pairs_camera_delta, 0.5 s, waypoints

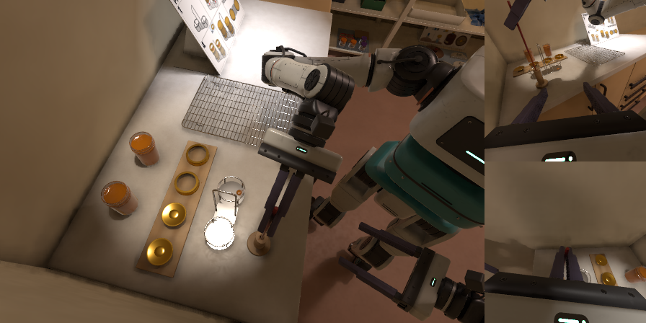R 46 117 457, -36 91 19, -90 -39 17, 6. L 264 195 595, -73 -36 58, 64 -66 40, 92. Base. Camera 1621, 4 -48 -88

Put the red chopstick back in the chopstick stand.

R: position x=-2 y=+24 z=+43 rotation rx=+0.0 ry=+0.0 rz=+0.0 grip=-6 | L: position x=+0 y=+0 z=+0 | base forward=+0 left=+0 turn_left=+0.0
